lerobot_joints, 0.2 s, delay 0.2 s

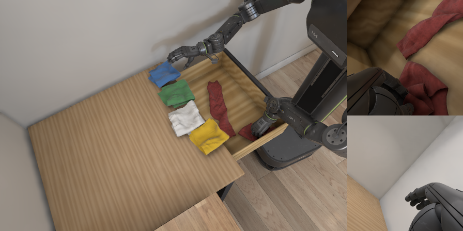R joints 23 44 -34 102 -23 -39 72, 638 -281 947, 72 -6 -69, 69 -6 72, 81, tips 13 -10 103, 18 89 104, 4 89 105, -10 90 102, -23 87 86. L joints 60 29 -114 105 24 -72 103, 379 88 701, -21 8 -97, -98 -5 21, 0, tips 13 -38 102, 18 -51 105, 4 -49 104, -10 -46 102, -23 -47 92. Torso joints 733. Base. Camera 873 429 1802, -11 -48 -87, -92 38 -9
{"right_j1.pos": 23.0, "right_j2.pos": 44.1, "right_j3.pos": -33.6, "right_j4.pos": 101.7, "right_j5.pos": -22.9, "right_j6.pos": -39.3, "right_j7.pos": 72.1, "right_grip.pos": 100, "right_thumb_x.pos": 12.6, "right_thumb_y.pos": -10.2, "right_thumb_z.pos": 103.0, "right_index_x.pos": 18.0, "right_index_y.pos": 89.0, "right_index_z.pos": 104.1, "right_middle_x.pos": 3.6, "right_middle_y.pos": 89.3, "right_middle_z.pos": 104.9, "right_ring_x.pos": -10.5, "right_ring_y.pos": 90.2, "right_ring_z.pos": 102.0, "right_little_x.pos": -23.1, "right_little_y.pos": 86.7, "right_little_z.pos": 86.4, "left_j1.pos": 59.5, "left_j2.pos": 29.1, "left_j3.pos": -114.3, "left_j4.pos": 105.5, "left_j5.pos": 23.5, "left_j6.pos": -72.3, "left_j7.pos": 102.6, "left_grip.pos": 0, "left_thumb_x.pos": 13.4, "left_thumb_y.pos": -37.9, "left_thumb_z.pos": 101.5, "left_index_x.pos": 17.6, "left_index_y.pos": -51.0, "left_index_z.pos": 105.0, "left_middle_x.pos": 3.6, "left_middle_y.pos": -48.8, "left_middle_z.pos": 104.4, "left_ring_x.pos": -10.4, "left_ring_y.pos": -45.5, "left_ring_z.pos": 102.3, "left_little_x.pos": -23.4, "left_little_y.pos": -46.9, "left_little_z.pos": 92.0, "t1.pos": 733.2, "forward.pos": 0.0, "left.pos": 0.0, "turn_left.pos": 0.0}

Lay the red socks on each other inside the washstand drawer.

{"right_j1.pos": 23.0, "right_j2.pos": 44.1, "right_j3.pos": -33.6, "right_j4.pos": 101.7, "right_j5.pos": -22.9, "right_j6.pos": -39.3, "right_j7.pos": 72.1, "right_grip.pos": 100, "right_thumb_x.pos": 13.0, "right_thumb_y.pos": -10.2, "right_thumb_z.pos": 102.7, "right_index_x.pos": 18.0, "right_index_y.pos": 88.9, "right_index_z.pos": 104.1, "right_middle_x.pos": 3.7, "right_middle_y.pos": 89.5, "right_middle_z.pos": 104.5, "right_ring_x.pos": -10.4, "right_ring_y.pos": 90.5, "right_ring_z.pos": 102.1, "right_little_x.pos": -23.5, "right_little_y.pos": 87.4, "right_little_z.pos": 85.9, "left_j1.pos": 62.2, "left_j2.pos": 32.1, "left_j3.pos": -113.4, "left_j4.pos": 112.7, "left_j5.pos": 21.8, "left_j6.pos": -73.9, "left_j7.pos": 102.0, "left_grip.pos": 0, "left_thumb_x.pos": 14.5, "left_thumb_y.pos": -49.3, "left_thumb_z.pos": 96.3, "left_index_x.pos": 17.1, "left_index_y.pos": -41.3, "left_index_z.pos": 101.7, "left_middle_x.pos": 3.8, "left_middle_y.pos": -44.9, "left_middle_z.pos": 102.5, "left_ring_x.pos": -10.4, "left_ring_y.pos": -45.4, "left_ring_z.pos": 102.3, "left_little_x.pos": -23.4, "left_little_y.pos": -46.8, "left_little_z.pos": 92.0, "t1.pos": 733.3, "forward.pos": 0.0, "left.pos": 0.0, "turn_left.pos": 0.0}
